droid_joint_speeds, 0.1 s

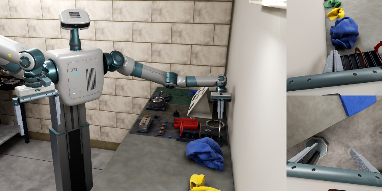R joints -18 131 20 120 123 -70 38, 467 -378 415, 0 0 -100, 0 -100 0, 128. L joints 30 61 -1 50 95 -92 -88, 585 682 178, 43 -56 -71, -82 -57 -5, 3. Torso joints 856. Base. Camera 1428 -695 880, -71 62 -34, 66 75 1

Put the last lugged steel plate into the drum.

[-0.02, 0.03, 0.02, -0.02, 0.02, 0.00, 0.00, 0.00, -0.58, 0.16, 0.49, 0.76, 0.48, 0.18, 0.83, 1.00, -0.003, 0.000, 0.000, 0.00]
